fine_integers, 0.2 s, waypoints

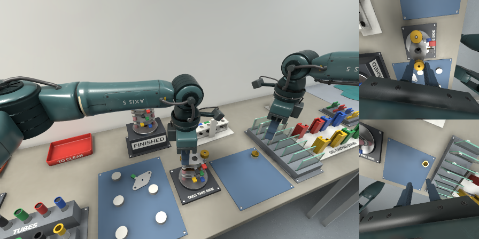R 512 -286 158, -1 1 -100, 82 -58 -1, 35. L 441 -17 126, 0 0 -100, -100 -3 0, 25. Base. Head 0 37. Camera 116 0 505, 80 0 -60, -1 -100 0
51166,-28649,15814,-27837,-14371,42,3486,44107,-1701,12592,22568,-21850,66,2491,0,0,0,-51,6465

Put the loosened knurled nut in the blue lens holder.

51069,-28148,15715,-27769,-14465,141,3486,44107,-1601,12692,22566,-21858,66,2100,15,27,-2,-49,6458
